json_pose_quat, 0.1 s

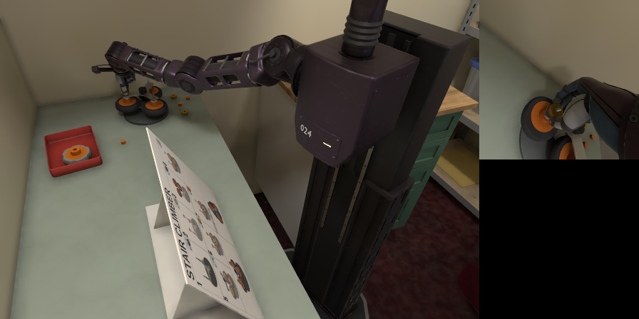R 270 -756 106, 0 0 -100, -39 -92 0, 21, tips 9 22 104, 20 56 105, 4 56 105, -8 33 49, -18 33 44. Base. Camera 629 372 746, -47 -60 -65, -80 61 2
{"arm": {"position": [0.270, -0.756, 0.106], "rotation": [0.001, -0.980, 0.199, -0.001], "gripper": 0.021, "thumb": [0.009, 0.022, 0.104], "index": [0.020, 0.056, 0.105], "middle": [0.004, 0.056, 0.105], "ring": [-0.008, 0.033, 0.049], "little": [-0.018, 0.033, 0.044]}, "base": [0.000, 0.000, 0.000]}

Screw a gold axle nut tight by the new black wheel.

{"arm": {"position": [0.268, -0.756, 0.106], "rotation": [0.002, -1.000, -0.026, -0.001], "gripper": 0.028, "thumb": [0.010, 0.019, 0.104], "index": [0.020, 0.060, 0.105], "middle": [0.004, 0.060, 0.105], "ring": [-0.008, 0.034, 0.048]}}
